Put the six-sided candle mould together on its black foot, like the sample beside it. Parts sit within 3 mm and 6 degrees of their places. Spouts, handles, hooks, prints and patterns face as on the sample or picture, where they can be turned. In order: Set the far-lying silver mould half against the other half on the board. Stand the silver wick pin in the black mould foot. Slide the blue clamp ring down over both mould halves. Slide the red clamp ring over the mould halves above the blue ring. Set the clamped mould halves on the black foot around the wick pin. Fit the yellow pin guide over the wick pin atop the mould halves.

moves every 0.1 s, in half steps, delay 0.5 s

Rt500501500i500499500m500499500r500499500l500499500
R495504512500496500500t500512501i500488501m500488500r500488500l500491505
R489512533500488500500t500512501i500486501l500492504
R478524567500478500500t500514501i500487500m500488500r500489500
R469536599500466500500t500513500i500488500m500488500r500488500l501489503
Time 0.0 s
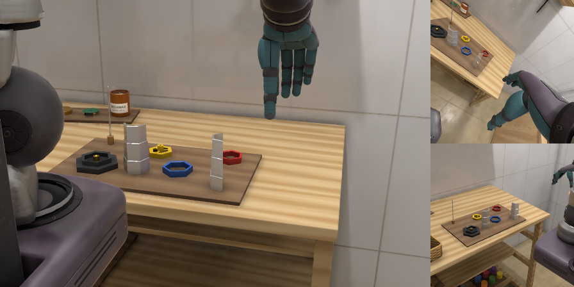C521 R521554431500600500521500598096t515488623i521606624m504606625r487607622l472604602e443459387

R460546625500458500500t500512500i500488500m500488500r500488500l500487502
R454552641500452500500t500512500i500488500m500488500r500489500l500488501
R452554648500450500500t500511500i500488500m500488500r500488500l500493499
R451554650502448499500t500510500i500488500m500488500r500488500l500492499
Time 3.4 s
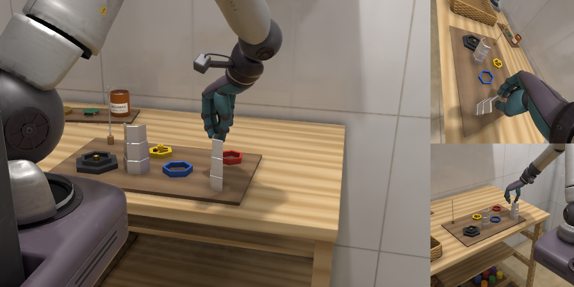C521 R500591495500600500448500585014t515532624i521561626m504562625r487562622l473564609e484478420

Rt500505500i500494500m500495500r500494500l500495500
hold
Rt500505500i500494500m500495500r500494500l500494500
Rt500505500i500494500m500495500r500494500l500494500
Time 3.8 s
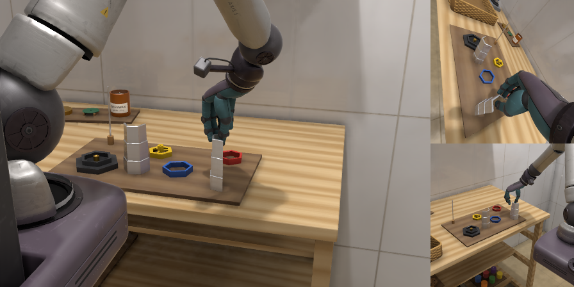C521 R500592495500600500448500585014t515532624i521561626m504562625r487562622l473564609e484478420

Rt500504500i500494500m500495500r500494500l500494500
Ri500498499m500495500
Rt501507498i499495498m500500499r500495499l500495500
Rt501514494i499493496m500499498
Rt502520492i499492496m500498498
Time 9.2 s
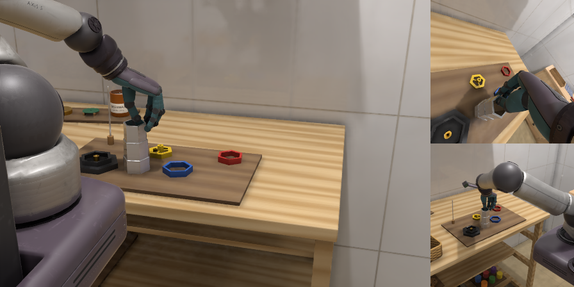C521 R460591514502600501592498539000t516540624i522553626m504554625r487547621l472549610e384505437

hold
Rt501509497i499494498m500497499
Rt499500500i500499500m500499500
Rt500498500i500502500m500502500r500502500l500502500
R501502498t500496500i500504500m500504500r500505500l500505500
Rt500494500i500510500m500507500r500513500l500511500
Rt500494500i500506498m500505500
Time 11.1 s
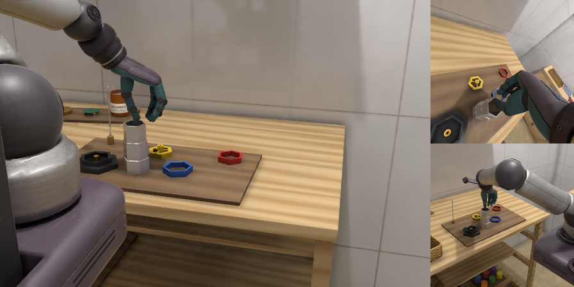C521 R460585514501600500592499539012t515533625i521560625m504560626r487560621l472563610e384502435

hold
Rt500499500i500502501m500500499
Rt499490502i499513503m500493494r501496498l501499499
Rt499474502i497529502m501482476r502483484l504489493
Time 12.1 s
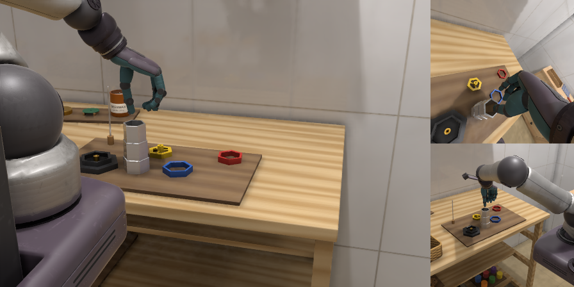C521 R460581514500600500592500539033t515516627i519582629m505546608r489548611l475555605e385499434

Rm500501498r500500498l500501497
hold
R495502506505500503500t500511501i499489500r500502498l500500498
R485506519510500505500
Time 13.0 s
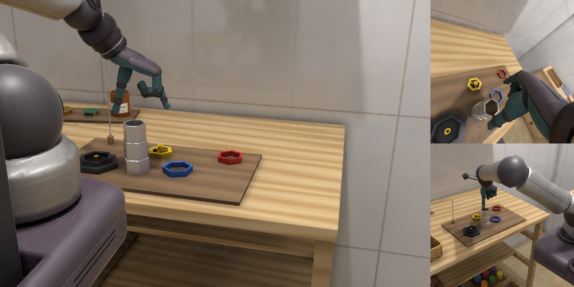C521 R460581514500600500592500539066t515491624i515599626m506544574r490539567l479539560e385499434

R424540596536500516500t500510500i500488500
R440540587526500511500t500509500i500487500
R455536574t500509500i500493500
R472528554t500510500i500493500
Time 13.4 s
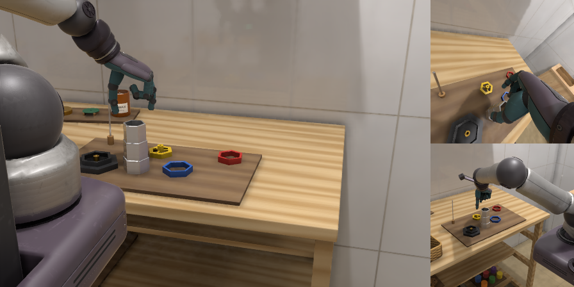C521 R453584523495599513592500539041t515508624i515583626m506544574r490540567l478539559e384501435

R484516530t500501499i500495499r500500499
R495508512502500501500t501506498i502489497m500500498r500500498l501500499
Rt500501499i500497499m500500501r500500499l501500500
Rt501508499i501494499m500500499r500500499l500500499
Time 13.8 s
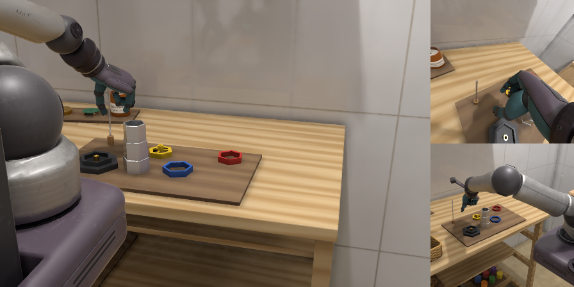C521 R440591539486594533592500538021t515520625i515568626m506544574r490540567l478539559e382508438

Rt501512497i502491497m500500497r500500497l500500498
Rt501515496i502488495l501500497
Rt499496501i499506501m500500502r500500502l500500501
Rt499493503i498512504m500500502r500500502
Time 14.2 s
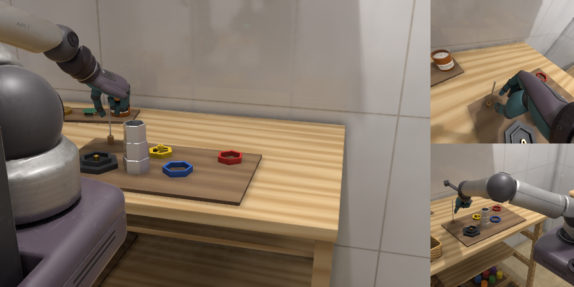C521 R437594546485592536592500539009t515527624i516559625m506544574r490540566l479539559e382514441

Rm500500502r500500502l500500502
Rm500500501r500500501l500500501
hold
hold
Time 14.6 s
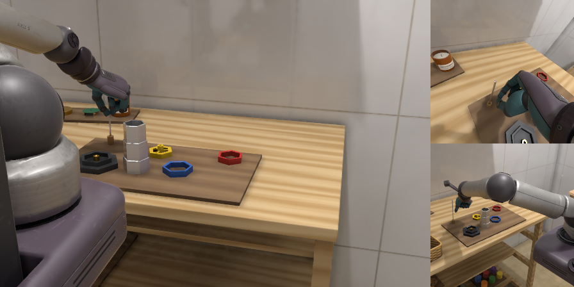C521 R437595546485592536592500538000t516539621i518550622m506544571r490540563l479539557e382514442

R499512504
R495528512
R493546519
R494554521
R494554521
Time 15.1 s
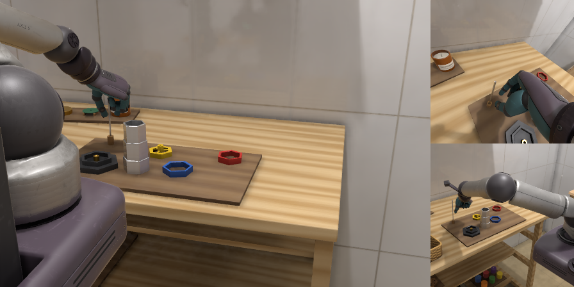C521 R437595546485592536592500538006t515532624i516562626m506544574r490540566l478539559e382514441

R495548518
R497532511
hold
hold
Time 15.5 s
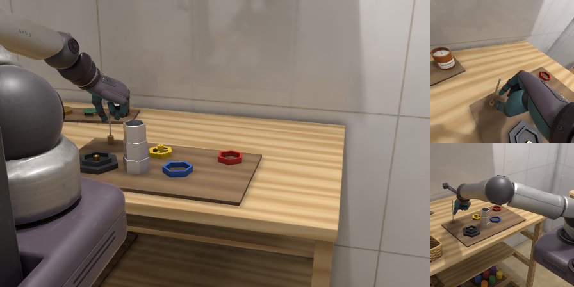C521 R436599548485592536592500538006t515532624i516562626m506544574r490540566l478539559e382517443

hold
hold
hold
hold
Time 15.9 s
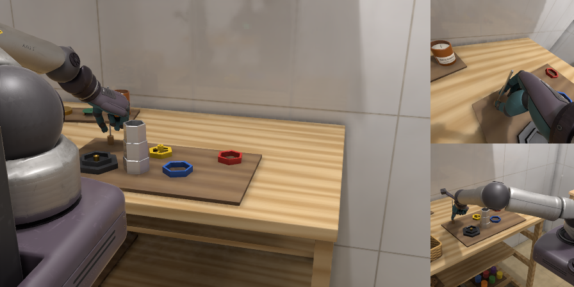C521 R435606551485592536592500538006t515532624i516562626m506544574r490540566l478539559e382524446

Rt500505500i501494500
hold
Rt500505500i501493500
Rt500505500i500494500
Rt500505500i500494499
Rt500501499i500497499
R501494498t500505498i501494498m500500498r500500498l501500499
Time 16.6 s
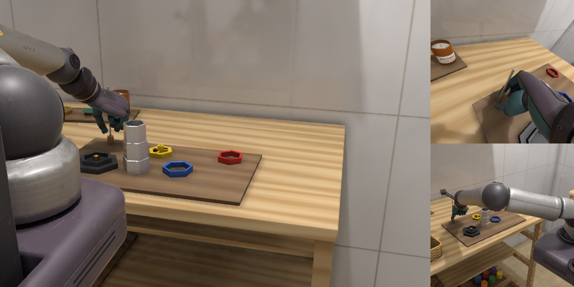C521 R435607551485592536592500538005t515532624i516561626m506544574r490540566l478539559e382524447

R501488498m500500497r500500497l501500497
R501476498t501506498i501494498m500500497
R501464498m500500497r500500497l500500497
R501454489m500500497l500501498
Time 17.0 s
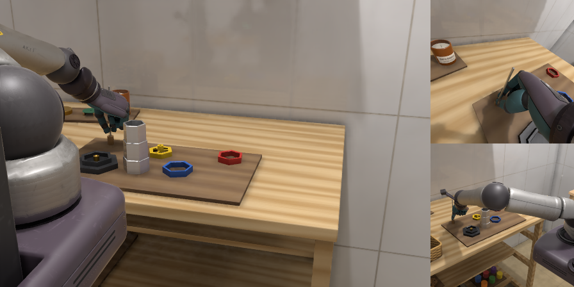C521 R435607551485592536592500539000t515537625i516554626m506544574r490540566l478539559e382524447

R499446475m500500497r500501498
R499450448
R499466419
R498482394e472446433
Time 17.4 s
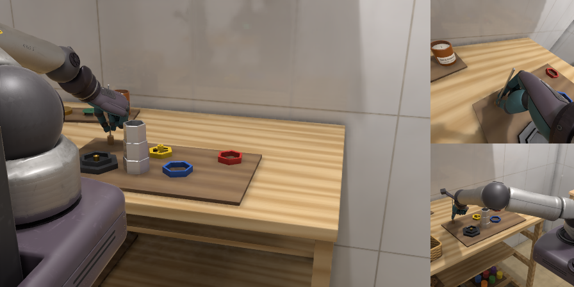C521 R435606551485592536592500538000t515538624i516553626m506544572r490540563l479539557e382523446

R496492382
R497496376
R497498378
R498506394
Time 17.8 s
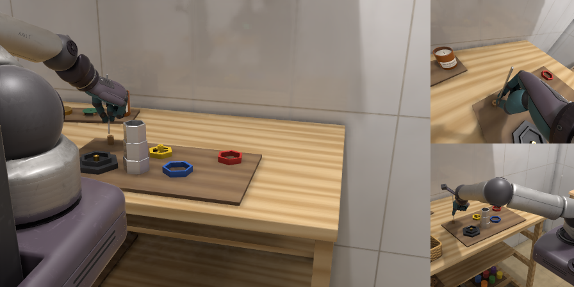C521 R434598548485592536592500538000t515538624i516553626m506544568r490541561l479540555e381518443

R500518421
R500524450
hold
hold
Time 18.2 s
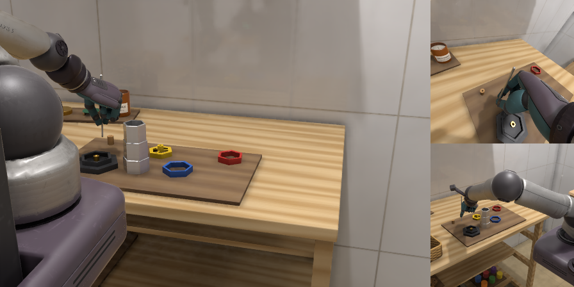C521 R434596532485592536592500539000t515538624i516553626m506544568r490541561l479540555e377508432

hold
hold
hold
hold
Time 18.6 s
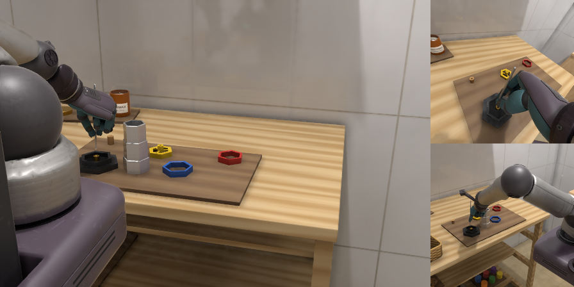C521 R433598518485592536592500539000t515538624i516553626m506544568r490541561l479540555e376502425

hold
hold
hold
R501500498501500498500
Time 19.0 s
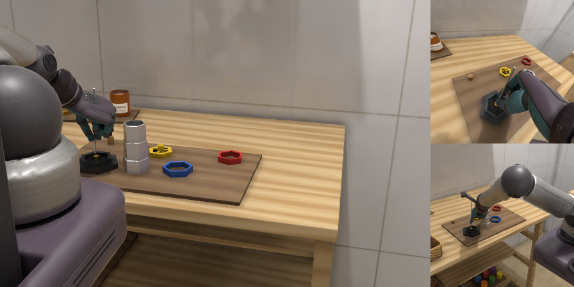C521 R433599517485592536592500539000t515538624i516553626m506544568r490541561l479540555e376502424

R501500498502500493500
R499502496503500491500
R499504496503500489500
R499506496503500491500
R501510498
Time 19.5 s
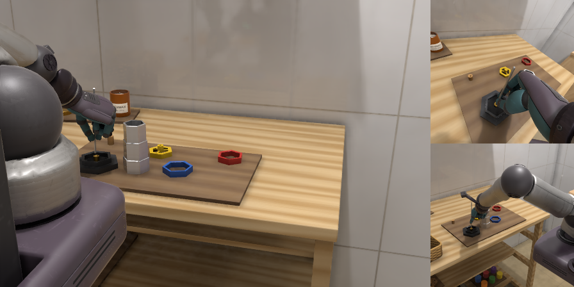C521 R433599517485592536592500538000t515538624i516553626m506544568r490541561l479540555e376502424

R499514498
R499520498501500498500
R501526498
R501528498
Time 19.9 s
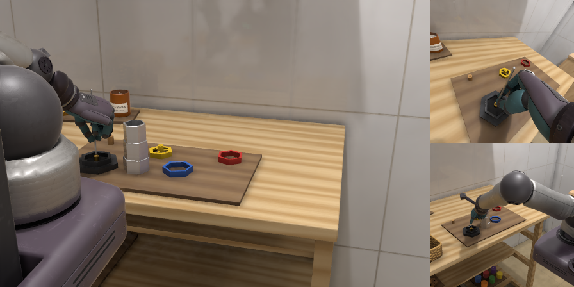C521 R433600516490592537592495539000t515538624i516553626m506544568r490541561l479540555e373506423

R501522498
R501512498
hold
hold
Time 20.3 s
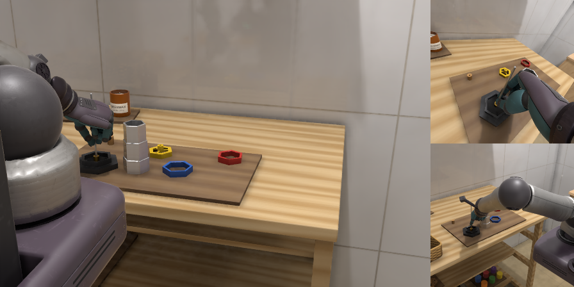C521 R433602516492592538592492538000t515538624i516553626m506544568r490541561l479540555e371510422

hold
hold
hold
hold
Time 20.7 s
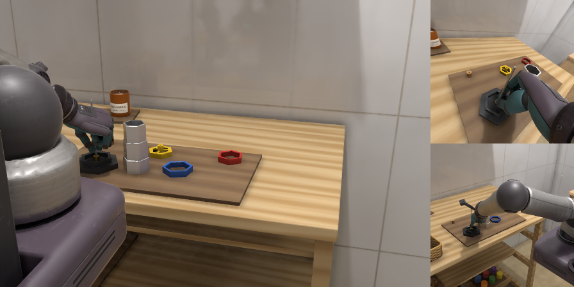C521 R433606516492592538592492538000t515538624i516553626m506544568r490541561l479540555e370513424

R503496495
R507480481
R514460464
R523430451496498499500
R531406451491496498500t500502500r500501499l500500499
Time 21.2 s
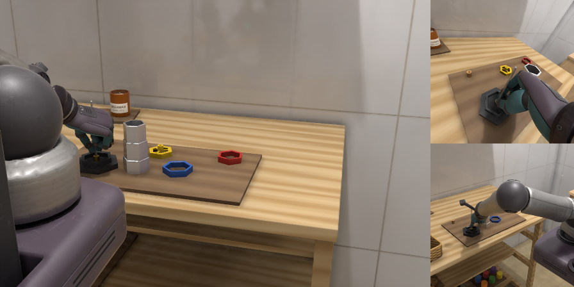C521 R433606516492592538592492538000t515538624i516553626m506544568r490541561l479540555e370513424

R549386467482492497500
R566382483477490494500t500503499
R582404495475488495500
R588434501477488494500m500500499
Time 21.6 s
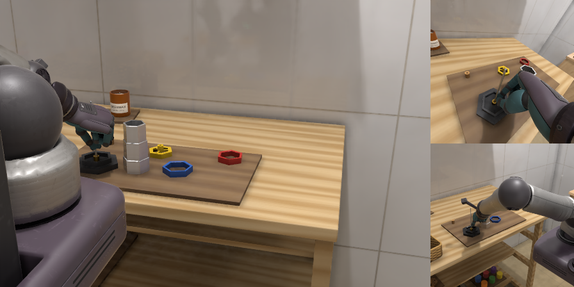C521 R434603514492592538592492538000t516540623i517550625m506544568r490541561l479540555e371510422

R575464501482490495500
R561484503488494495500
R563498502488494495500m500500501
R578512502486492496500l501500501
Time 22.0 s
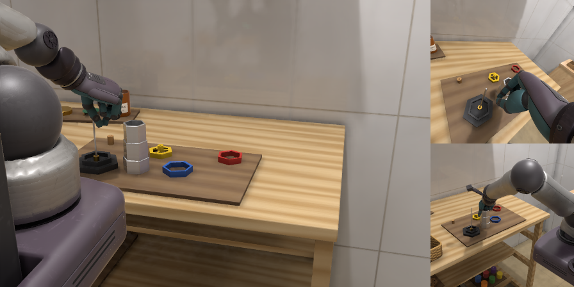C521 R441586508493595530590494543000t515539624i517551625m506544568r490542560l478540554e377496416

R599534504481490493500
R614560506477488492500
R610586505476486490500r500499500
R597600505479486492500t500502499i500497499
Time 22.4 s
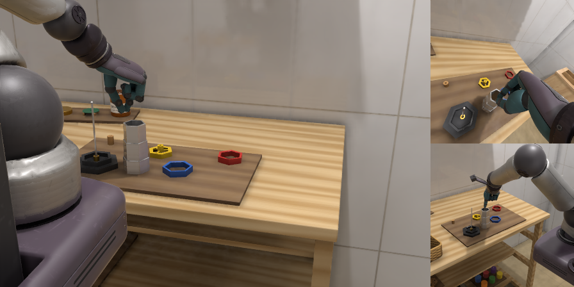C521 R453580509494598520588496548000t515539624i517551625m506544567r490542560l478540554e387488420

R567598501486490494500
R541584498491494497500
R518556497
hold
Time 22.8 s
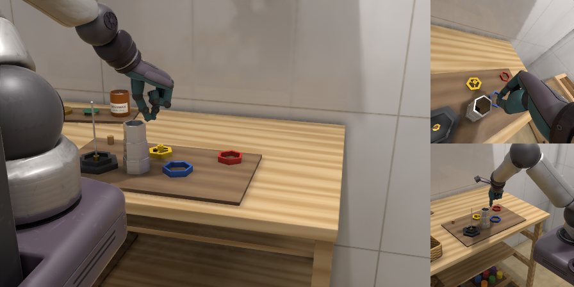C521 R468586509497600509585498553000t515539624i517551625m506544568r490542560l479540555e397486431

hold
hold
hold
hold
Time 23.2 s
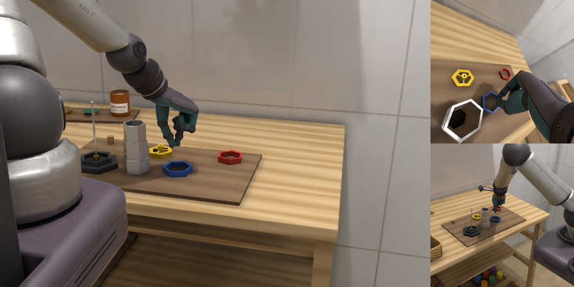C521 R478601510500600500582500558000t515539624i517551625m506544568r490541560l479540555e409490445

Rt500501500i500501500m500500501
Rt500491502i499515503m500498511r499499502l500500501
Rt500475504i499533504m498508536r499499527l502495512
Rt500457501i503541501m498536552r497523555l501504538
Rt501462498i504535497m498561542r496553557l496535551
Rt500474496i505520497m500553520r498566531l492567532
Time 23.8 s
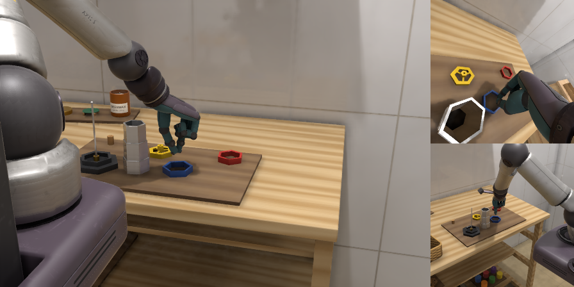C521 R479603509500600500582500558000t515539624i517551625m506544568r490541560l479540555e410492447

Rt500488497i503514497m500529503l494555509
Ri501507498m500510499l496527496
Rr500506499l499508497
Rl499506497
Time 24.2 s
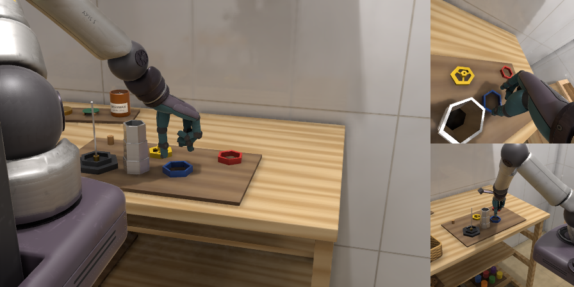C521 R479603509500600500582500558054t515506627i517587629m504563616r489548605l478536584e410492447

R501512498t500511501i500488501m500489500r500489500l500493503
R502534499i500488501m500488500
R502552499t500513501i500488500m500489500r500490499
R504560499t500502500i500501500m500500499r500495499l500498501
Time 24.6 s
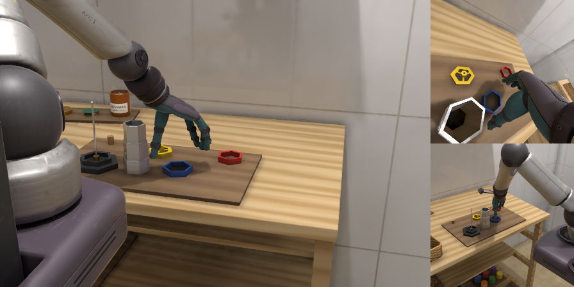C521 R479603509500600500582500558096t515488623i521604625m504605626r487605622l473600605e410492447

R501550498t500506500i500499500m500499500r500495500l500498501
R501532498502500499500t500501500
Rt500505500i500496500m500497500
Rt500501500m500495500
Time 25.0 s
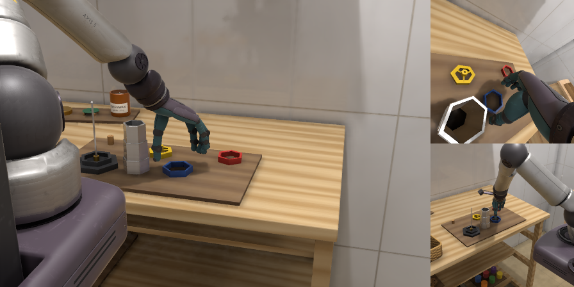C521 R479606509500600500582500558081t515499624i521593626m504596625r487596622l473594607e410493448

Rt500503500i501500500m500499500
Rt500505500i500499500m500499500
Rt500501500i500500499m500499500
Rt500498500i500499500m500498500
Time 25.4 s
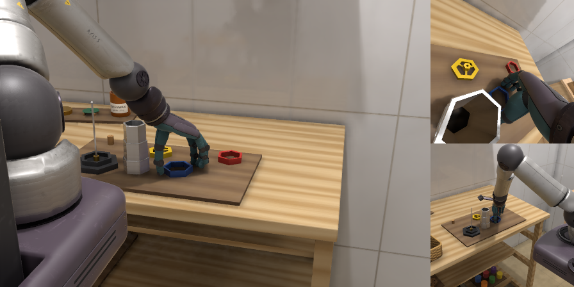C521 R479614510500600500582500558074t515503625i521591626m504594625r487590622l473592608e412497452

Rt500496500
Rt500498500
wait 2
Rt500504500i500496500m500495500r500495500l500493501
hold
Rt500504500i500496500m500495500r500495500l500494500
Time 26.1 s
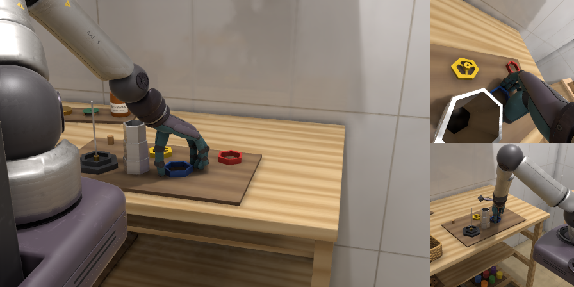C521 R479614510500600501582500558070t515504625i521589626m504590625r487590622l473592608e412497453

Rt500504500i500496500m500495500r500495500l500496500
Ri500496500m500495500r500495500l500495500
Rt500504500i500496500m500495500r500495500l500495500
Rt500504500i500495500m500495500r500495500l500495500
Rt500499500i500495500m500501500r500495500l500495500
Rt500506500i500497500m500498500l500499500
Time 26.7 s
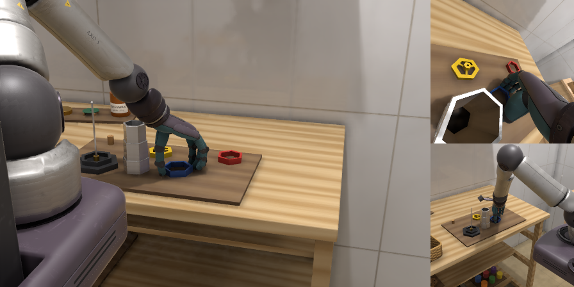C521 R479614510500600500582500558061t515508625i521585626m504584625r487585622l473584609e412497453

Rt501522497i500491499m500494499
Rt503537492i499484497m500490498
Rt503540489i499480496m500488497
R501484498t503541488i499476494m500485496r500497500l500498500
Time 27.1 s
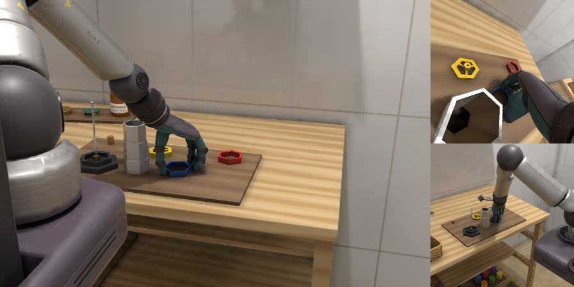C521 R479614510500600501582500558055t515510625i521580626m504580626r487578622l473577609e412497453

R501458498t503539489i500475495r500496500l500497500
R501420498
R503382497
R493360498500492500500
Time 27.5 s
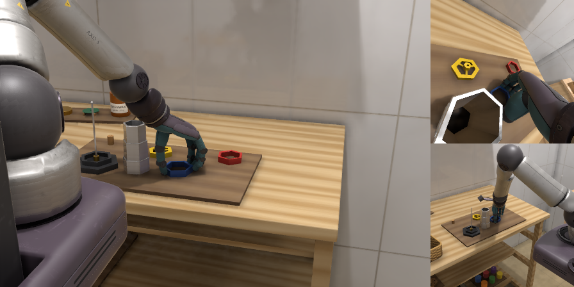C521 R479614510500600501582500558052t516513624i521580626m504580626r487576622l473577609e412497452

R479354500500476500500e498416409
R461374501500458500500
R446408501498440501500
R436444502498430501500
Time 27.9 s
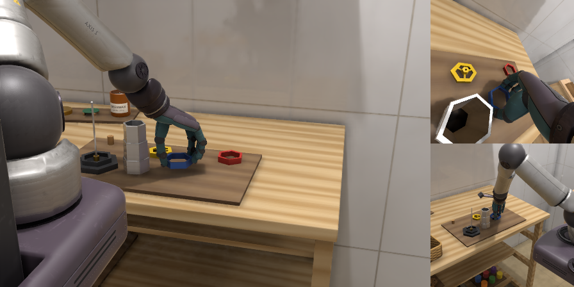C521 R479607510500600501582499558052t516514624i521580626m504580625r487572622l473574609e411495450

R430470504500424500500
R429484506500422500500
R427488507502422499500
R435496507502430499500
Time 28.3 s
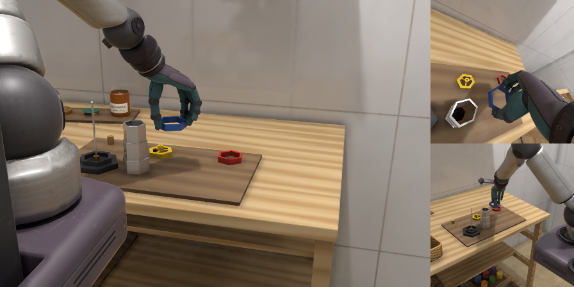C521 R475586510500600501573499568052t516514624i521580626m504580625r487572622l473574609e410483437

R449506505502444499500
R465512502502464501500
R482510501502480501500
hold
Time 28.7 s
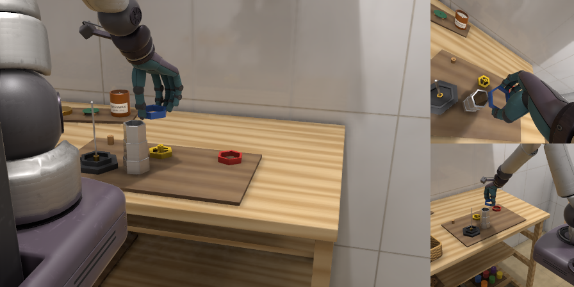C521 R464582511500600499540501591052t516514624i521580626m504580625r487572622l473574609e426470426

Rt502539488m501484496
hold
hold
R501500498
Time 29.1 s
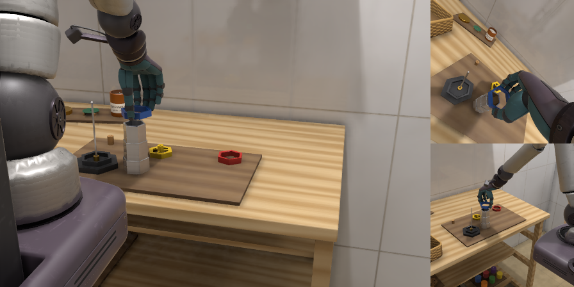C521 R456583512501600500512500599052t516514624i521580626m504580625r487572622l473574609e443468423

hold
hold
R501514496501502502500
R498530494501504502500
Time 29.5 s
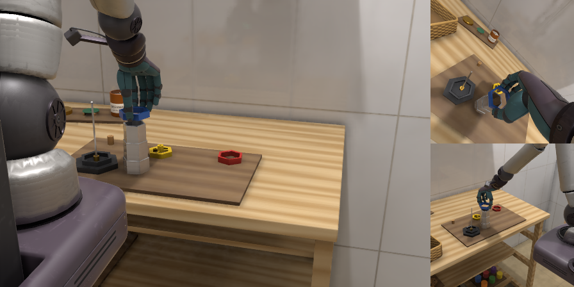C521 R456583512500600501510499600052t515514624i521580626m505581625r487572622l473574609e446468423

R500548494501506502500
R499558496
R501556498500502500500
R501556496
R501560496
R501562496
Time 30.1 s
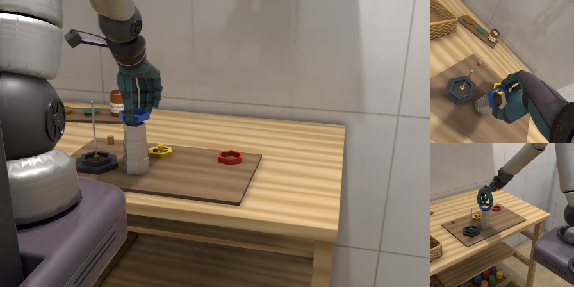C521 R456585512500600501511499599052t515514624i521580626m505581625r487572622l473574609e447468424

R501566496
R501566496
R501560496
R501552496
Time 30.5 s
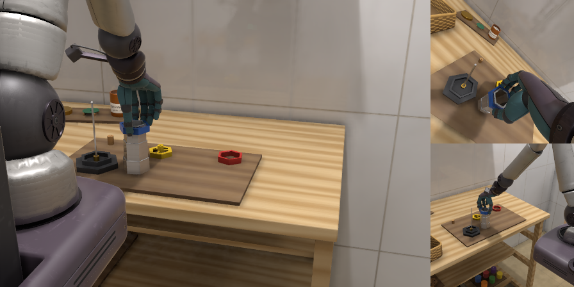C521 R456592512500600501513499599052t515514624i522580626m505580625r487572622l473574609e450471429

R501550496
R500548494
R501538496
hold
